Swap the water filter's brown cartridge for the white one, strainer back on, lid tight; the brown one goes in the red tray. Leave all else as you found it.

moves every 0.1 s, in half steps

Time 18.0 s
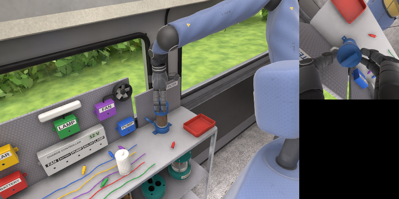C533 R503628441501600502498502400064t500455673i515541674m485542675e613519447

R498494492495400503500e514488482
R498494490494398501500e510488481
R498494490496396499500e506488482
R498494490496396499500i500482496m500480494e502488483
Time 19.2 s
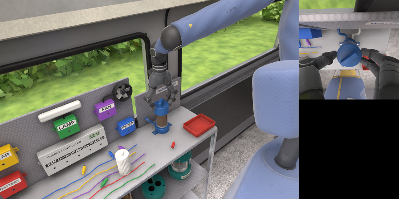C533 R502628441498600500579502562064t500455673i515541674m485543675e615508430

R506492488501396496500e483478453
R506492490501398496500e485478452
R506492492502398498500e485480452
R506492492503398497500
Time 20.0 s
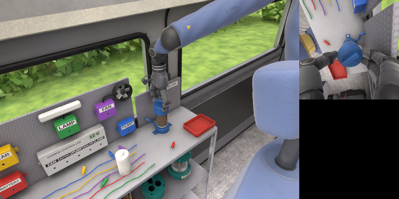C533 R502628440500600498464501593064t500457674i515543674m485545675e612502416

hold
Rt500524494i500481495m500479495
Rt500511498i500491498m500491498
Rt500500501i500500501m500500501
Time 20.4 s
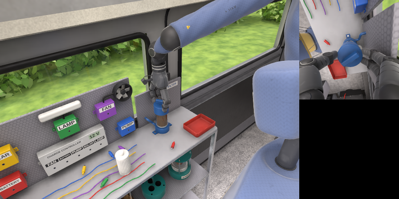C533 R502628440500600498463501593066t500457674i515544674m485545675e612502416

Rt500498503i500501503m500502503
Rt500497503i500502504m500502503
Ri500502503m500502502
Ri500501501
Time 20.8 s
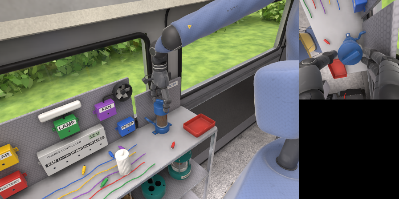C533 R503627440500600499464500593072t500453677i515548678m485548678e612501415

R499498496m500501500
R499498496502502500500
R499498496502530500500t500499500e507518548
R497498497500570500500e517550617
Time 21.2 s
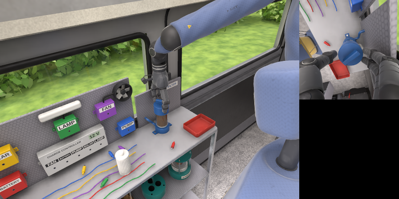C533 R503627440500600500479500598074t500453677i515548678m485549678e613502418

R498500500500594500500e516576652
R502500500500600500500e506564616
R499498496500600498500t500499500
R498496492502598498500t500499500
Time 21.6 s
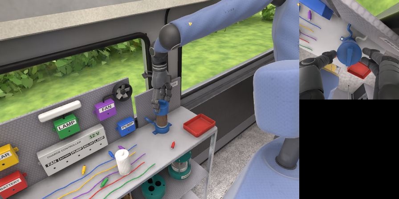C533 R503627440500600500549501587074t500452677i515548678m485549678e615514441

R497500495502598498500
R500500498500598500500t500499500e498520527
R500500500500598500500t500499500i500501500
R500496498502598500500t500499500
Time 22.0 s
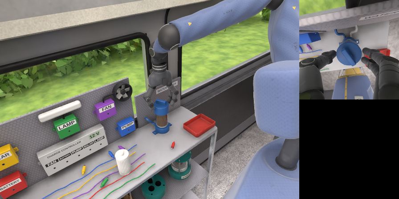C533 R503627440500600500594500533075t500451677i515549678m485549678e614518447

R497498497502600500500t500499500e494520528
R497500497500600500500
R499500496500598500500e498520525
R500498498500596500500
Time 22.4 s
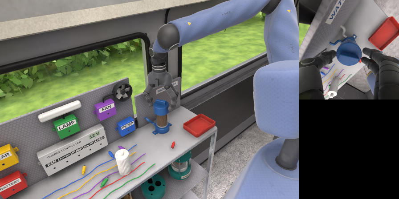C533 R503628440500600500592500462076t500450677i515549678m485549678e614522453

R499498496500592500500
R499498496500592500500e497506507
R502500498500594498500
R501496496502596498500e496508511
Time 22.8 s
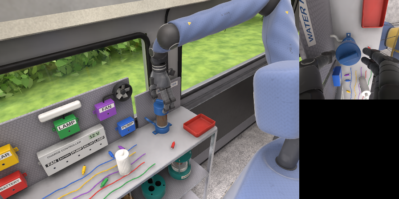C533 R503628440500600500547500412077t500450677i515549678m485549678e613524455

R500500498500598500500
R500498498500598500500e496518519
R502500498500598500500
R499498496502598500500e494516518
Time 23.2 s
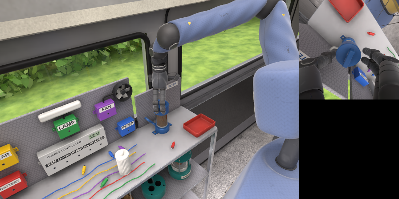C533 R503628440499600500477500403077t500450677i515549678m485549678e612528459

R499498496502600498500
R499498496500600498500e492518518
R500500498500598500500
R500498498500598500500e498518519
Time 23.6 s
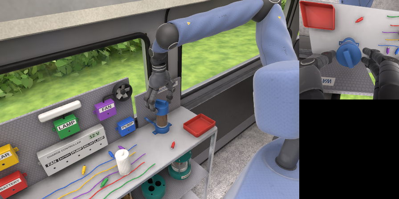C533 R503628440500600500418500443077t500450677i515549678m485549678e611532463

R499498496500598500500
R499498496502594500500e495516515
R500500498502590500500e501504504
R500500498500590500500e506488488
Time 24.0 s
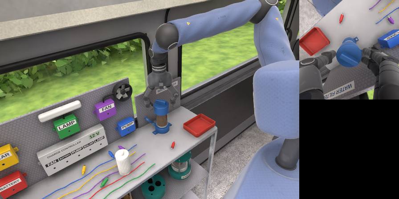C533 R503628440500600500400500508077t500450677i515549678m485549678e610534465

R499498496500590500500
R501496496500574500500e501506506
R500500498500540500500
hold
